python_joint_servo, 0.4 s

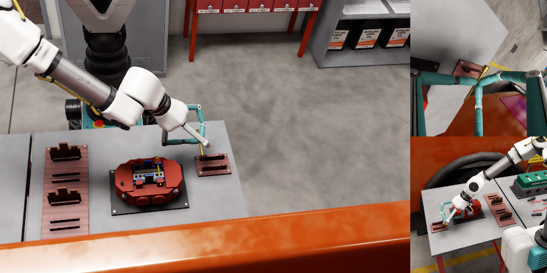R joints 130 5 -133 103 -38 13 141, 491 260 68, -1 61 -79, -1 79 61, 2, tips 0 -10 166, 5 3 167, -6 3 167. Torso joints 157. Camera 1238 42 1027, -62 18 -77, 16 98 10
arm.servo_j([2.272, 0.093, -2.315, 1.790, -0.656, 0.228, 2.454])
arm.gripper.move(0.002)
arm.move_thumb(0.000, -0.010, 0.166)
arm.move_index(0.005, 0.003, 0.167)
arm.move_middle(-0.006, 0.003, 0.167)
torso.move(0.157)

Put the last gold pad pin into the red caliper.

arm.servo_j([2.118, 0.564, -2.275, 2.028, -0.816, 0.216, 2.242])
arm.gripper.move(0.000)
arm.move_thumb(0.000, -0.006, 0.165)
arm.move_index(0.001, 0.000, 0.165)
arm.move_middle(-0.002, 0.001, 0.164)
